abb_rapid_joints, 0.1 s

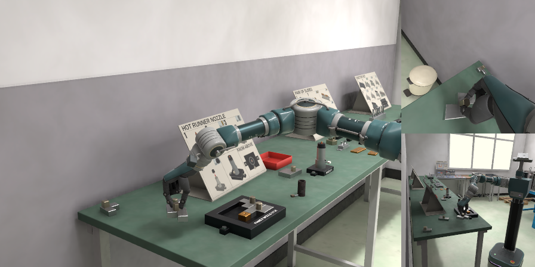R joints 102 39 -111 72 -109 56 -123, 725 -235 97, 0 0 -100, 97 -25 1, 6, tips 16 31 124, 16 59 125, 6 45 63, -10 42 56, -22 41 51. Torso joints 646. Base. Camera 527 981 610, 10 -97 -23, -100 -10 -1
MoveAbsJ [101.6,38.8,-110.8,72.2,-108.7,56.2,-122.7], vmax, fine, tool0;
g_MoveTo 5.6;
Set_thumb [16.1,31.5,124.1];
Set_index [15.8,59.5,125.1];
Set_middle [6.5,44.8,62.8];
Set_ring [-10.4,41.9,56.5];
Set_little [-21.8,41.3,51.1];
Set_torso [646.1];
Set_base [0.0,0.0,0.0];

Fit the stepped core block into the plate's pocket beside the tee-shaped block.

MoveAbsJ [105.9,40.4,-111.3,76.0,-109.4,63.2,-115.3], vmax, fine, tool0;
g_MoveTo 0.0;
Set_thumb [21.0,64.7,108.9];
Set_index [22.0,28.5,109.1];
Set_middle [6.4,44.8,62.3];
Set_ring [-10.4,42.9,55.5];
Set_little [-21.4,41.4,50.8];
